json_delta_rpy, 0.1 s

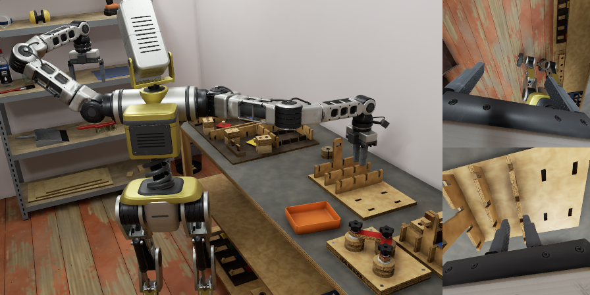R -29 -718 970, 0 1 -100, -91 -41 0, 25. L 318 316 1221, 0 0 -100, 0 -100 0, 110. Base. Camera -1530 -288 1713, 91 4 -41, 2 -100 -6

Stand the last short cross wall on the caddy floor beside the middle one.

{"right": {"position": {"x": 13.5, "y": 8.7, "z": 18.8}, "rotation": {"roll": -0.1, "pitch": 0.0, "yaw": 2.7}}}
